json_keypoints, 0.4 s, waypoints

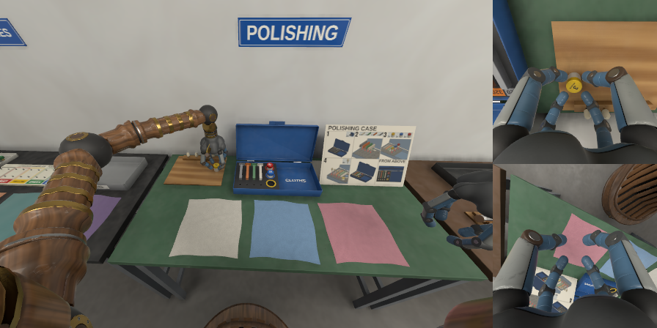R 359 -530 1079, 0 0 -100, 34 94 0, 50, tips 0 -35 179, 34 0 179, 0 34 179, -34 0 179. L 784 195 903, 0 0 -100, -71 71 1, 46, tips 0 32 179, 33 0 179, 0 -33 179, -32 0 179. Base. Camera 120 1 1496, 75 3 -66, 4 -100 0
{"right": {"points": [359.1, -529.8, 1199.2, 347.2, -562.6, 1079.2, 371.0, -497.2, 1079.2], "thumb": [0.0, -35.1, 179.1], "index": [34.1, 0.0, 178.9], "middle": [0.0, 34.1, 178.9], "ring": [-34.1, 0.0, 178.9]}, "left": {"points": [785.0, 194.5, 1023.4, 761.2, 218.3, 903.6, 807.6, 171.9, 903.2], "thumb": [0.0, 32.5, 178.8], "index": [32.9, 0.2, 179.0], "middle": [0.2, -32.7, 178.6], "ring": [-32.1, 0.5, 178.5]}, "base": [0.0, 0.0, 0.000]}

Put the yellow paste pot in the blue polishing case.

{"right": {"points": [359.0, -529.8, 1199.1, 347.0, -562.7, 1079.1, 370.9, -497.1, 1079.1], "index": [34.5, 0.0, 179.1], "middle": [0.0, 34.5, 179.0], "ring": [-34.5, 0.0, 179.0]}, "left": {"points": [783.3, 194.9, 1015.8, 760.5, 217.8, 895.6, 807.0, 171.3, 895.9], "thumb": [0.0, 32.4, 178.8], "index": [32.3, 0.2, 178.9], "middle": [0.2, -32.3, 178.6], "ring": [-32.2, 0.5, 178.5]}, "base": [-0.1, 0.0, 0.000]}
